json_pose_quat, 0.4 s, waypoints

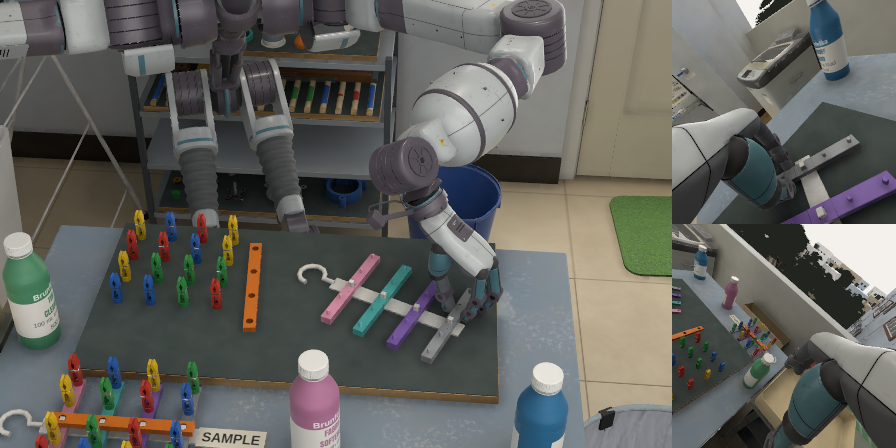R 550 -479 363, 0 0 -100, 100 0 0, 119, tips 21 -14 152, 30 130 154, 6 130 155. L 889 213 39, 4 0 -100, -68 -74 -2, 13, tips 21 -39 154, 30 -71 155, 6 -73 155. Camera 2087 -288 1240, -76 19 -63, 25 97 -1
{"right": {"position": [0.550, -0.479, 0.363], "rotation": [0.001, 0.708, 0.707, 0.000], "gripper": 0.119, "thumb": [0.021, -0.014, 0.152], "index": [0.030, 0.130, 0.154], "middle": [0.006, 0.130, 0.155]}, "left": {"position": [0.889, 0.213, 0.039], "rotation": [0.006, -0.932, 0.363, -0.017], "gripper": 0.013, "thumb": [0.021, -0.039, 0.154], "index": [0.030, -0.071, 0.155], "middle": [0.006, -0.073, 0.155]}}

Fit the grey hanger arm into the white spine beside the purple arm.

{"left": {"position": [0.889, 0.213, 0.042], "rotation": [0.007, -0.932, 0.363, -0.017], "gripper": 0.017, "thumb": [0.021, -0.037, 0.154], "index": [0.030, -0.074, 0.156], "middle": [0.006, -0.075, 0.155]}}
